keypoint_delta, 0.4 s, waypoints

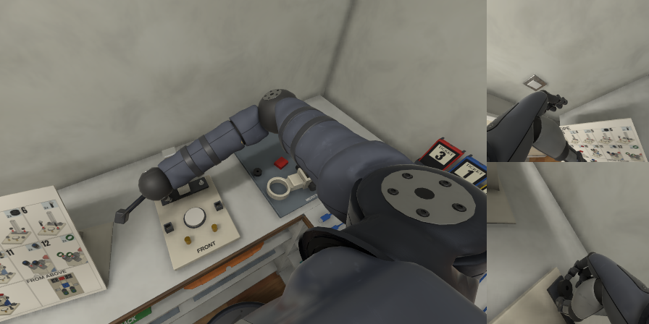R -248 596 361, 15 98 15, -73 0 68, 20, tips 16 23 124, 16 72 126, 7 45 70, -10 41 63, -22 40 56. L -475 201 177, 0 100 0, 65 0 -76, 96, tips 15 12 123, 21 -106 124, 4 -106 125, -13 -107 122, -28 -104 102. Base. Head -40 50. Camera 644, 0 77 64, 100 0 0

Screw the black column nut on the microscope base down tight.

R500500500488500512513499489t485513500i516488499m500500499r500500500l500500500 L500500501 B500500500 E500499
